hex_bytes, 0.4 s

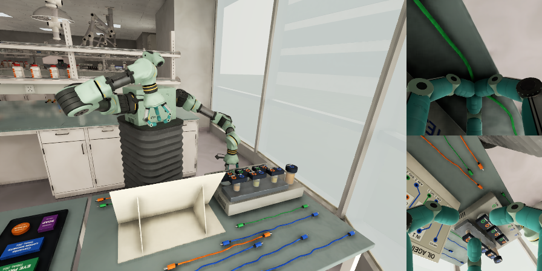R -188 253 876, 18 97 19, 67 -26 70, 39, tips 0 -28 133, 24 14 132, -24 14 132. L 196 658 1133, 0 100 0, -39 0 92, 0, tips 0 7 133, 6 -4 133, -6 -4 133. Base. Camera 658, 1 33 94, 100 -4 0

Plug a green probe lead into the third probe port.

7FA800802800800800B8B8008008008008008008008008008017FE5437FE80280DE60800800800800800800800800800800800800
